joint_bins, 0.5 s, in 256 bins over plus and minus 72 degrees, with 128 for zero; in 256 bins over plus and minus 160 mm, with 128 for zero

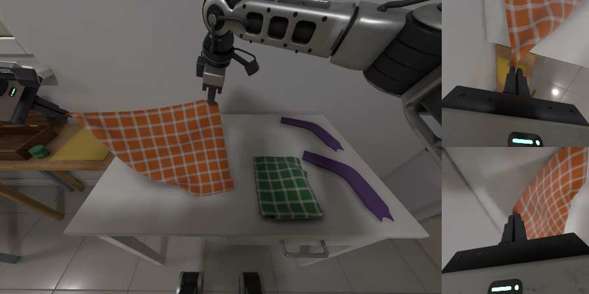R joints 105 10 -91 73 -87 79 -22, 541 30 380, 28 17 -94, -96 9 -27, 2. L joints 103 88 -86 111 83 -74 -72, 456 421 381, 55 -1 -84, -83 12 -55, 3. Torso joints 374. Base. Head 0 45. Camera 122 0 592, 71 0 -71, 0 -100 0

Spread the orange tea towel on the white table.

138 135 122 135 106 120 121 10 135 105 122 108 119 143 130 10 129 128 128 128 128 128
